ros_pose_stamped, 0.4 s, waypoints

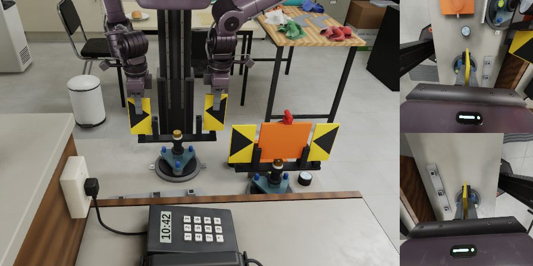R 335 -115 244, -1 0 -100, -100 0 1, 5. L 336 125 254, 1 -3 -100, 100 -1 1, 5. Base. Camera 1193 -2 764, -81 7 -58, 7 100 3
right_pose: {position: {x: 0.3351, y: -0.1150, z: 0.2436}, orientation: {x: 0.707, y: -0.707, z: -0.001, w: 0.003}}
right_gripper: {position: 0.0051}
left_pose: {position: {x: 0.3361, y: 0.1247, z: 0.2541}, orientation: {x: 0.712, y: 0.702, z: -0.009, w: 0.013}}
left_gripper: {position: 0.0053}
base: {forward: 0.0000, left: 0.0000, turn_left: 0.000}

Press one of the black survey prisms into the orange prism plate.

right_pose: {position: {x: 0.3350, y: -0.1141, z: 0.2437}, orientation: {x: 0.707, y: -0.707, z: -0.001, w: 0.002}}
right_gripper: {position: 0.0281}
left_pose: {position: {x: 0.3359, y: 0.1256, z: 0.2546}, orientation: {x: 0.711, y: 0.703, z: -0.007, w: 0.012}}
left_gripper: {position: 0.0283}
base: {forward: 0.0002, left: -0.0001, turn_left: 0.000}
